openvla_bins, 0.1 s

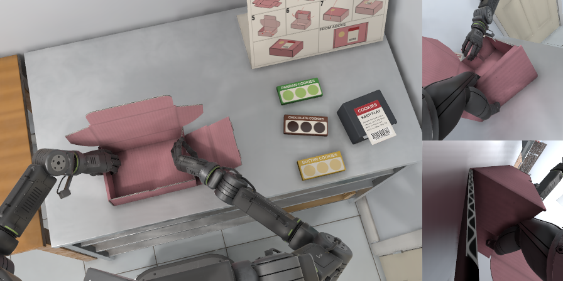R -79 11 1398, -21 -81 55, -97 22 -5, 0, tips 14 37 103, 17 47 106, 5 46 107, -11 38 103, -24 41 91. L -293 89 1414, 6 27 96, -97 25 -1, 10, tips 13 -31 102, 18 -51 103, 4 -57 104, -10 -61 102, -23 -57 92. Base. Camera 1402, 0 -29 -96

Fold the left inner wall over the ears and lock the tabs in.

128 128 128 128 128 128 2 128 128 128 128 128 128 128 128 128 128 128 128 128 128 128 128 128 128 128 128 128 0 128 127 127 128 129 128 128 129 128 128 129 128 128 129 128 128 128 128
